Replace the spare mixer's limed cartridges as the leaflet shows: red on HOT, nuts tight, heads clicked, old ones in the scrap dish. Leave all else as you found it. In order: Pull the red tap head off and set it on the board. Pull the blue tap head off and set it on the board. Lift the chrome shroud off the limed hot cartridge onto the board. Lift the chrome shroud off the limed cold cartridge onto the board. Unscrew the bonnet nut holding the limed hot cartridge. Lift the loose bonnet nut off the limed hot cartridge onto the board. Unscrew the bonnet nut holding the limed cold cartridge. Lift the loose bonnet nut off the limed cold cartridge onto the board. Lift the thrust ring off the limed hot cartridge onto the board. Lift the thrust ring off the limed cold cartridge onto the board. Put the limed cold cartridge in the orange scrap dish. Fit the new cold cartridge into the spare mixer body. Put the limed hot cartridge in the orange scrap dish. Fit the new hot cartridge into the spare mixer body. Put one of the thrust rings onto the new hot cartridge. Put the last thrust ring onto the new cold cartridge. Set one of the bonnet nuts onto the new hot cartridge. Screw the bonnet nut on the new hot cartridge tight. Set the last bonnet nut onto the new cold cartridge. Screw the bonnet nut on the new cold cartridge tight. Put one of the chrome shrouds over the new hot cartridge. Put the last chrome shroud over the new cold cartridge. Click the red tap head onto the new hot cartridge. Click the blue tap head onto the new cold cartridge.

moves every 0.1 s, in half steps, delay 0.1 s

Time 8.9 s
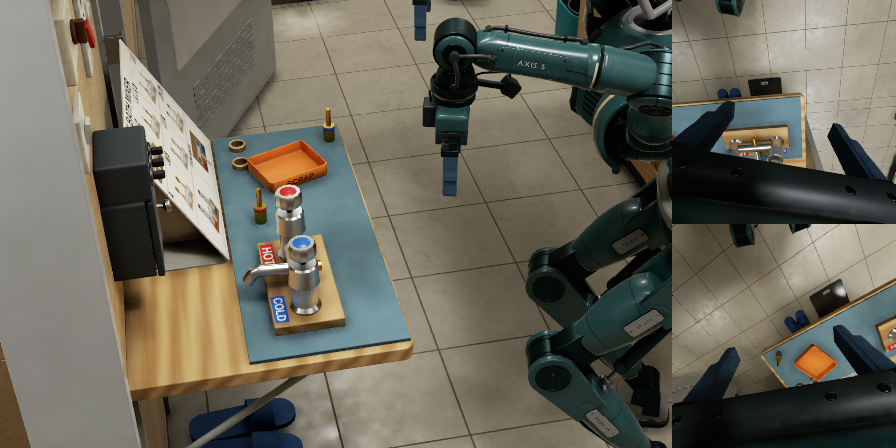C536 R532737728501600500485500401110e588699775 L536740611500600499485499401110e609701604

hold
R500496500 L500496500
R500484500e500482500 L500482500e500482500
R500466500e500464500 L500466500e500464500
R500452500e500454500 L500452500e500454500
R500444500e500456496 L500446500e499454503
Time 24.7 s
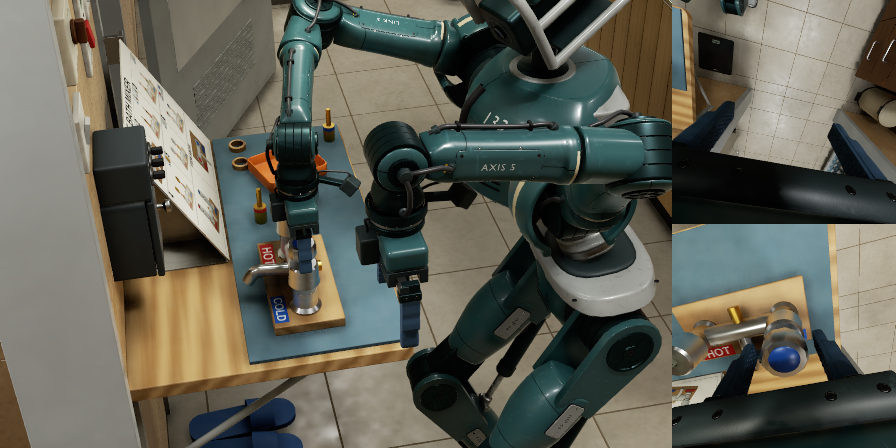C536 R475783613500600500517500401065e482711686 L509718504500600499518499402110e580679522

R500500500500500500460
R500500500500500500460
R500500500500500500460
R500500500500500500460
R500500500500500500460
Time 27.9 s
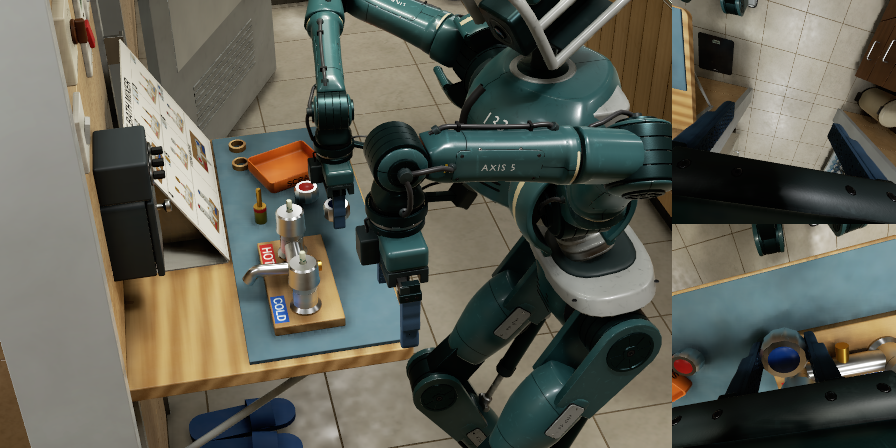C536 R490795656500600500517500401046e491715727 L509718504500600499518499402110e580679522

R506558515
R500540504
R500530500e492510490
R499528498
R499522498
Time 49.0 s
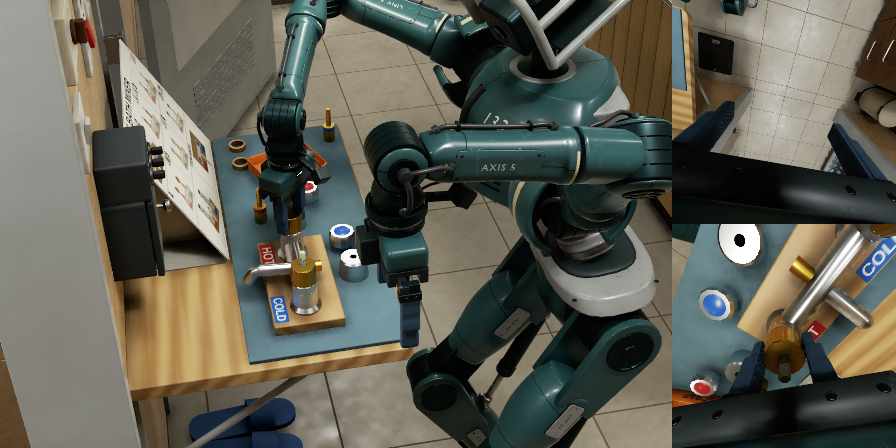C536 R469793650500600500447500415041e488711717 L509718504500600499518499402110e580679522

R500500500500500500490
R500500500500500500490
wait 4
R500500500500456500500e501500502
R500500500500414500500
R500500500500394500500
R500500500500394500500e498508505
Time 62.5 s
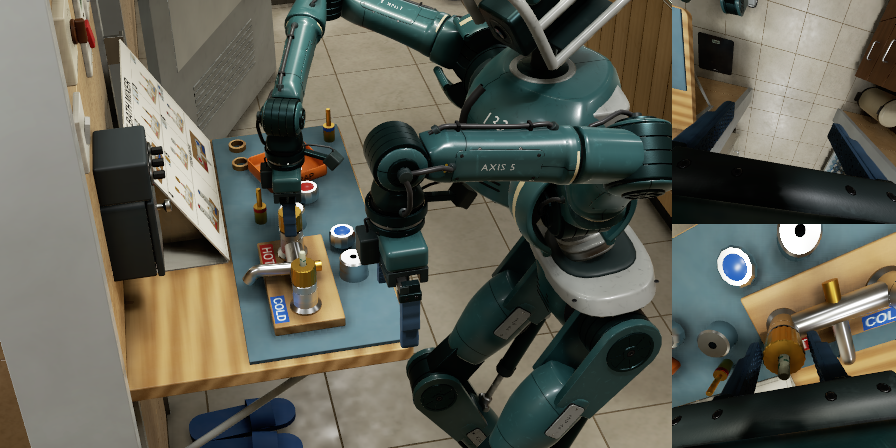C536 R469793650500600501492501400053e487713718 L509718504500600499518499402110e580679522

R500500500500610500500
R500500500500612500500e503488496
R500500500498612501500
R500500500498612501500e503484494
R500500500499604498500
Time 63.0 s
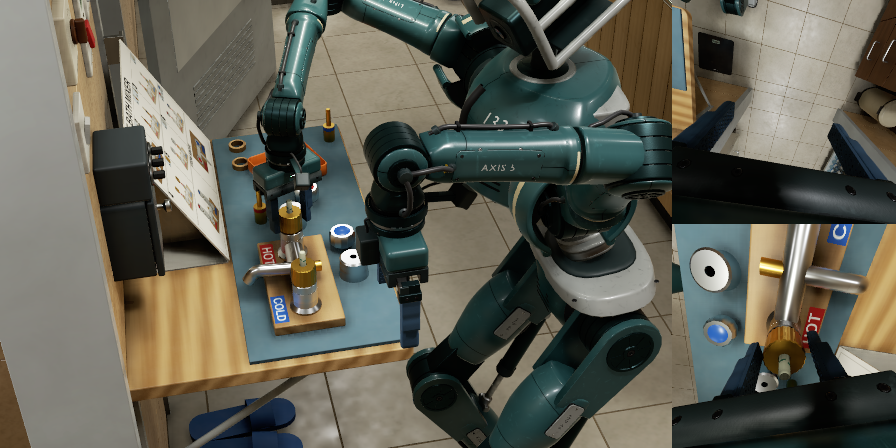C536 R469793650500600500411500455053e488710717 L509718504500600499518499402110e580679522

R500500500499566498500
R500500500500526500500
hold
R500500500500498500460
R500500500500498500460
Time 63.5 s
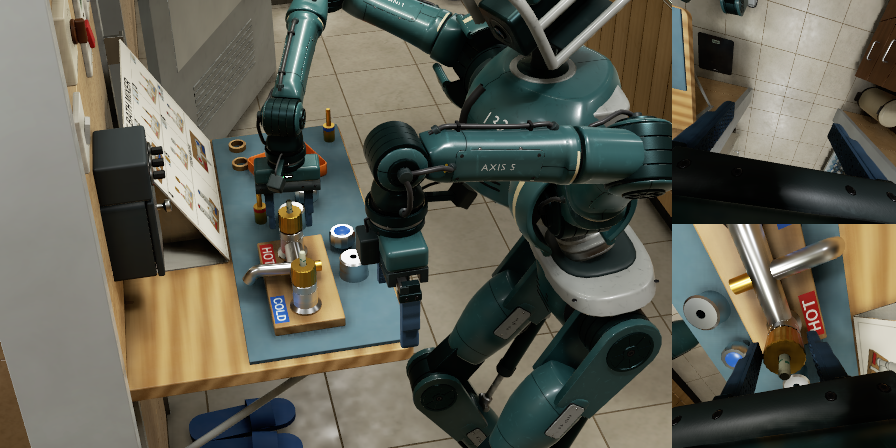C536 R469793650500600500400500493053e488708716 L509718504500600499518499402110e580679522

R500500500500500500460
hold
R500500500500500500460
R500500500500500500460
R500500500500500500490
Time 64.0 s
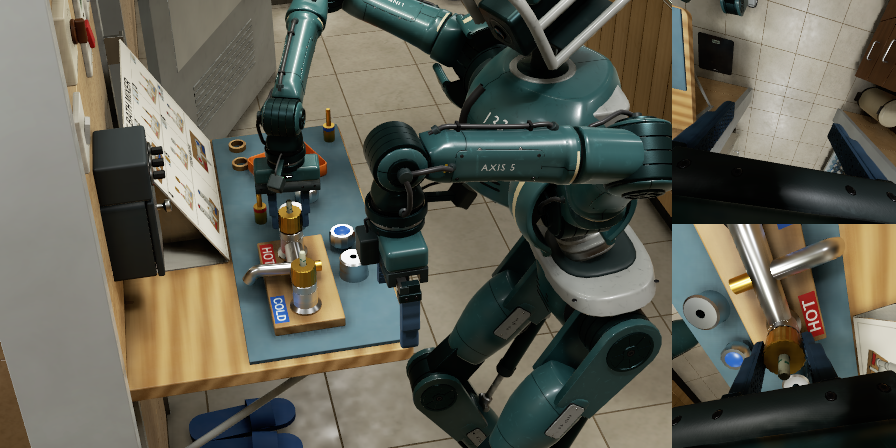C536 R469793650500600500400500493042e488708716 L509718504500600499518499402110e580679522

R500500500500500500490
R500500500500500500490
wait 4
R500500500500456500500e500500500
R500500500500412500500
R500500500501392502500
R500500500501390502500e498512505
R500500500501392502500
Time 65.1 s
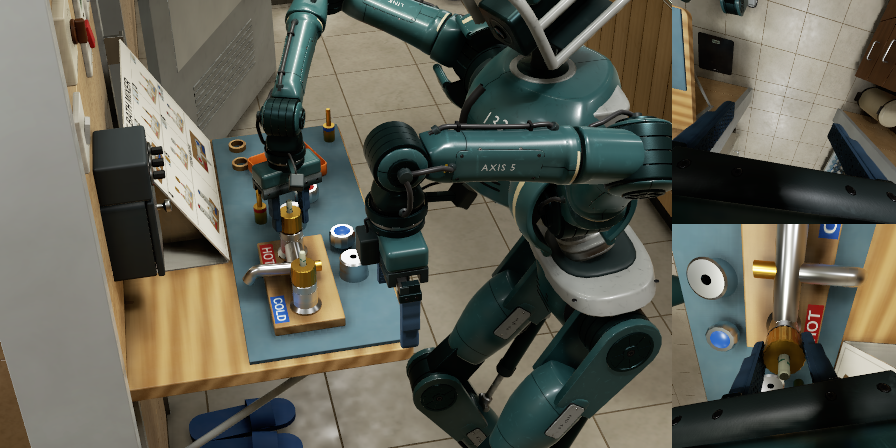C536 R469793650500600500416500445041e488710717 L509718504500600499518499402110e580679522

R500500500501390502500
R500500500501390502500e498510505
R500500500501390502500
R500500500501390502500
R500500500499390503500e500508504
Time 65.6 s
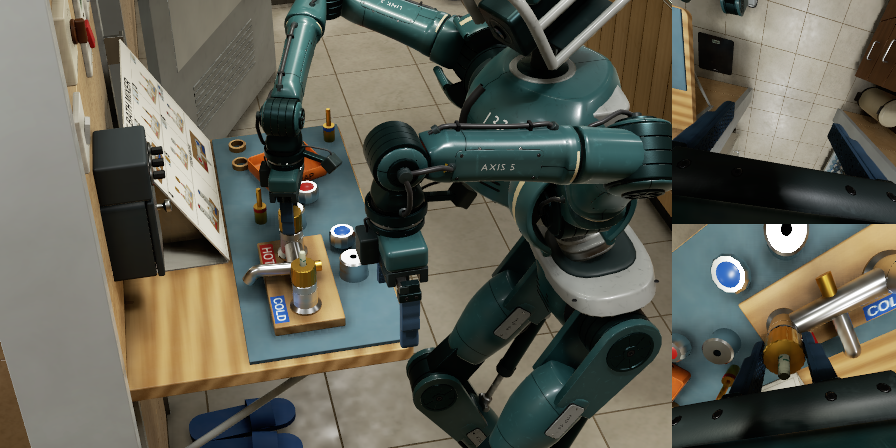C536 R469793650501600500500500400041e487713718 L509718504500600499518499402110e580679522

R500500500499390503500
R500498500500390500500
R500498500500390500500e499508503
R500498500500390500500
R500498500500390500500e499506503
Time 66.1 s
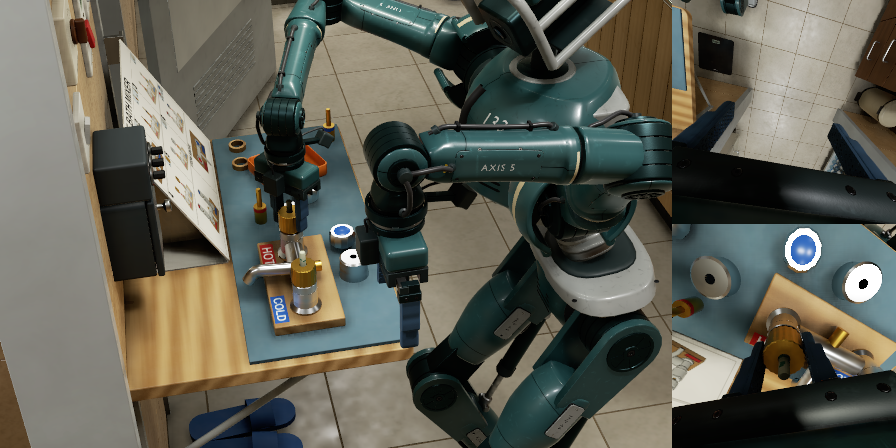C536 R469793650501600500584500446041e487716719 L509718504500600499518499402110e580679522

R500498500501392502500
R500498500501392502500
R500498500501390502500e500506504
R500498500501390502500
R500498500501390502500e500500500
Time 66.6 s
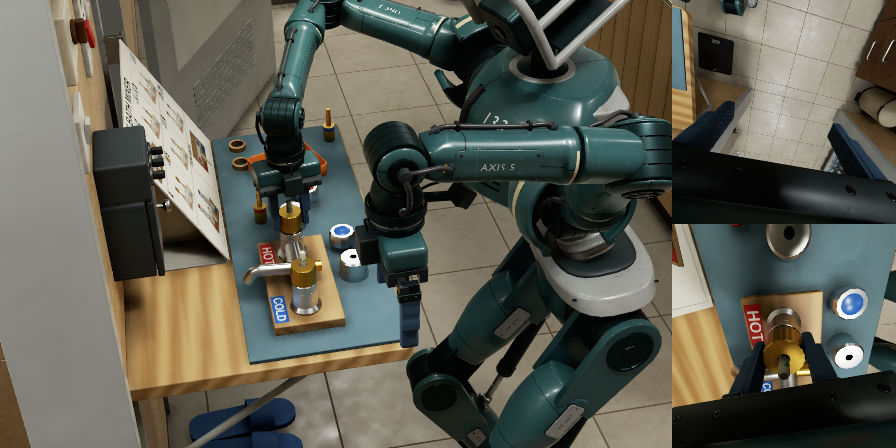C536 R469793650501600500591499540041e487718720 L509718504500600499518499402110e580679522

R500498500501392502500
R500498500499390503500
R500498500499390503500e501508506
R500498500499390503500
R500498500498390501500e501502502
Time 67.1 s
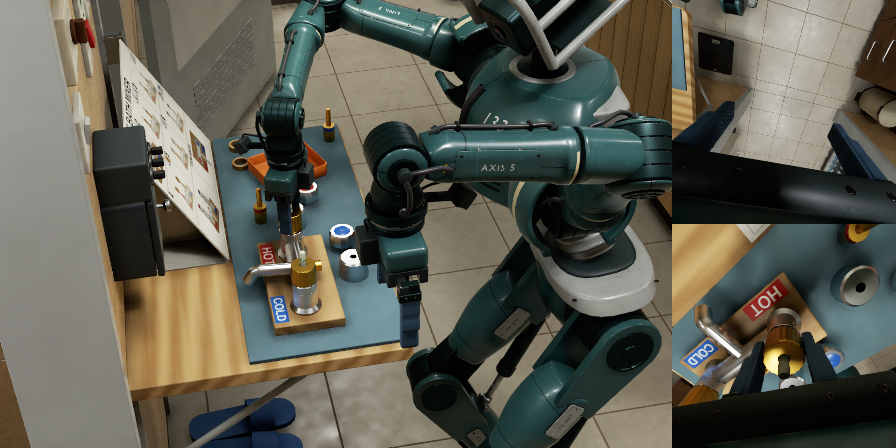C536 R469792650501600501516499599041e487720720 L509718504500600499518499402110e580679522

R500498500500390500500
R500498500500390500500
R500498500498396501500e501506506
R500498500498418501500
R500498500500446500512
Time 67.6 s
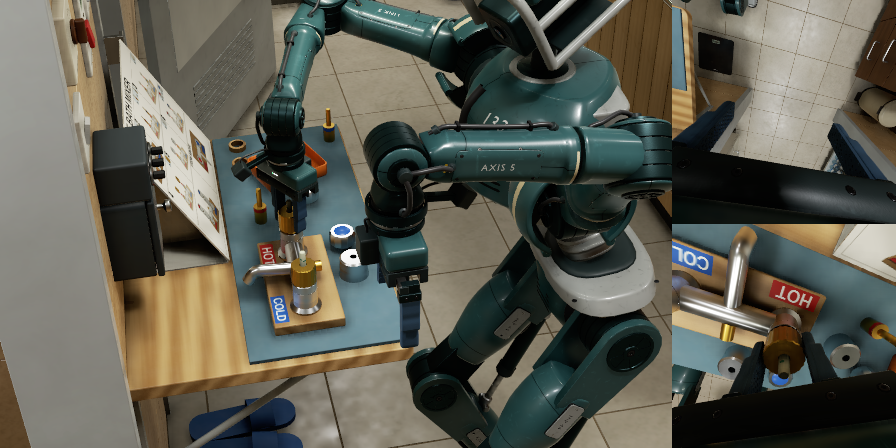C536 R469792650501600501426500568041e486721721 L509718504500600499518499402110e580679522

R500498500500474500500
hold
hold
R500502500498508501500
R500502500498546501500e501494497
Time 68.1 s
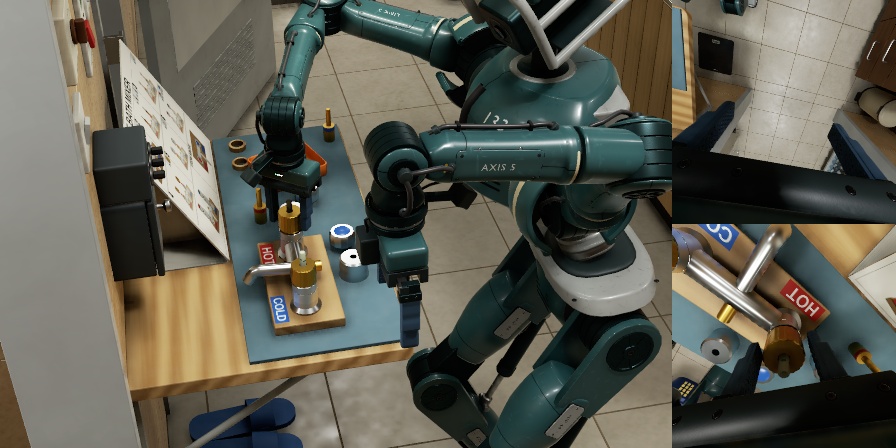C536 R469792650501600501412500547053e486722721 L509718504500600499518499402110e580679522

R500500500500586500500
R502500499500608500500
R502500499500612500500e500492496
R500500500499612498500
R500498500499614498500
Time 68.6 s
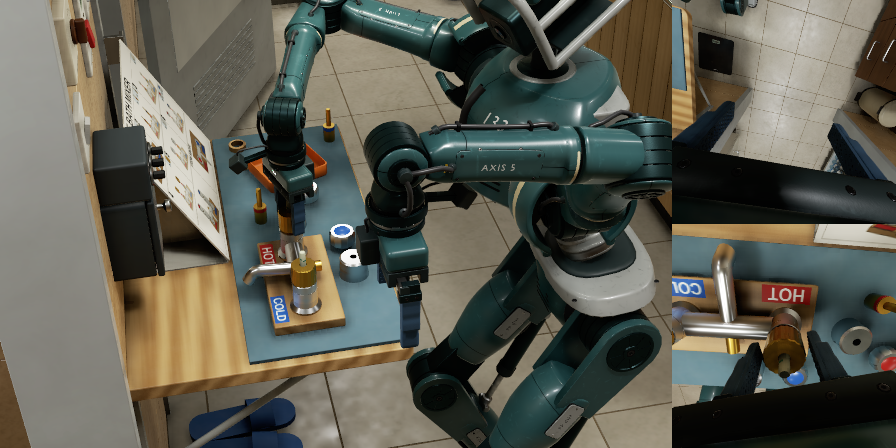C536 R469792650500600500465500594053e487720721 L509718504500600499518499402110e580679522

R501500502500614500500e501490497
R500500500500612500500
R500500500500610500500
R500502500499612498500e501492497
R500500500499614498500
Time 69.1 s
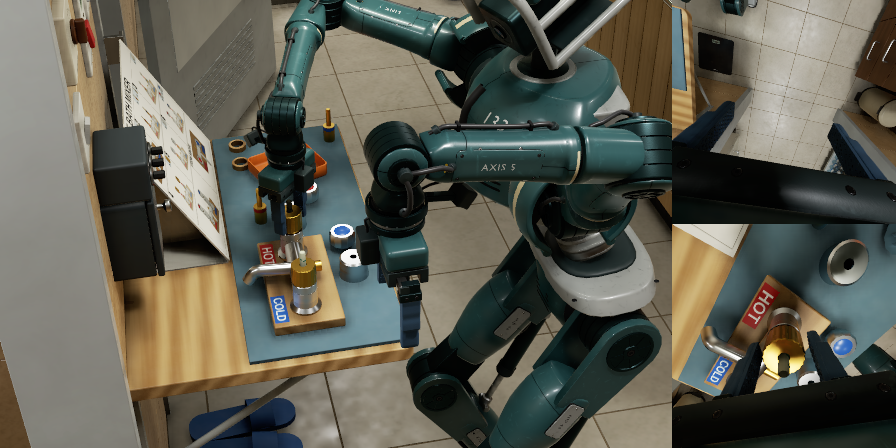C536 R469792650500600500561500579053e487719720 L509718504500600499518499402110e580679522

R500498500500612500500
R500500500500612500500e501490497
R500500500500612500500
R500500500499612498500
R500500500499612498500e502492499
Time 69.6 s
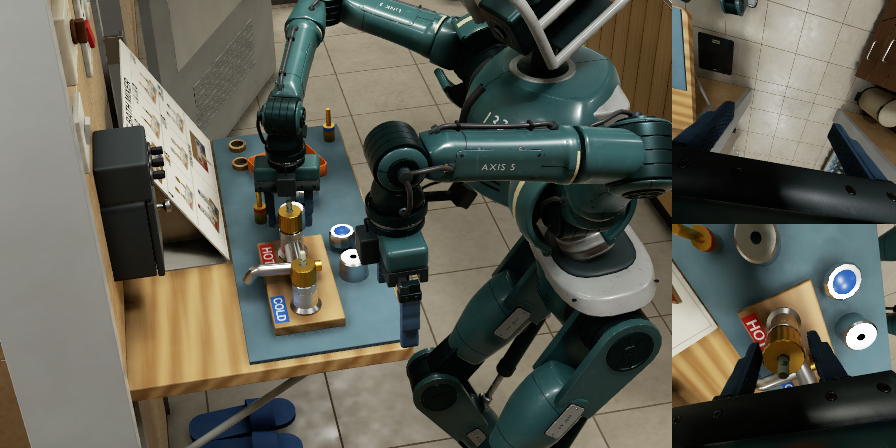C536 R469792650500600500599500488053e487716720 L509718504500600499518499402110e580679522

R500500500500614500500
R500500500500612500500e502486495
R500500500500612500500
R500500500500612500500
R500500500499612498500e503488496
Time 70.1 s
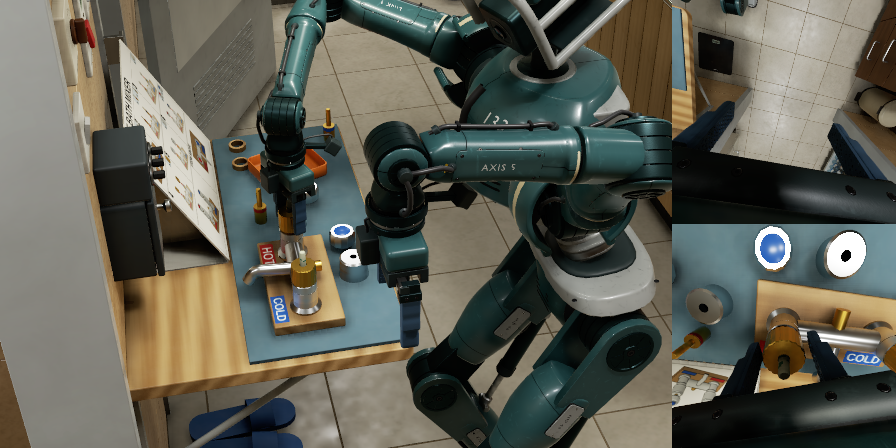C536 R469792650500600500542500409053e487714719 L509718504500600499518499402110e580679522

R500500500497612499500
R500500500500614500500
R500500500500612500500e501486493
R500500500500612500500
R500500500500612500500e503482494
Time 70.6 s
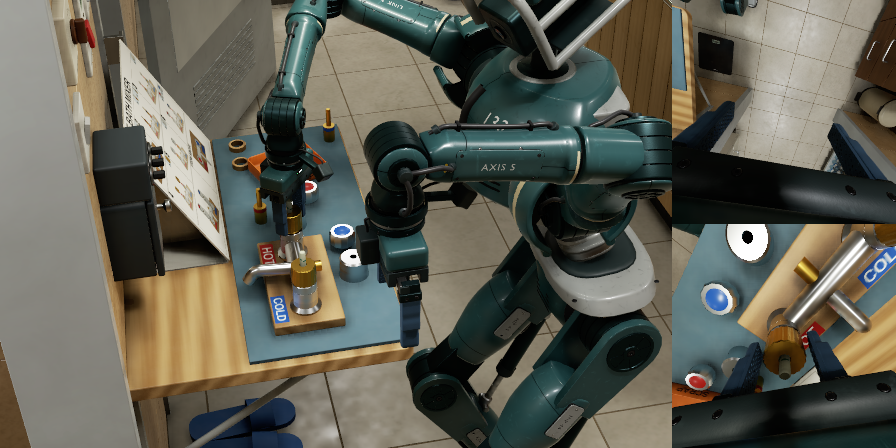C536 R469792650500600500445500417053e488711717 L509718504500600499518499402110e580679522

R500500500499612498500
R500498500500604500500
R500500500498568501500
hold
R500500500500504500500
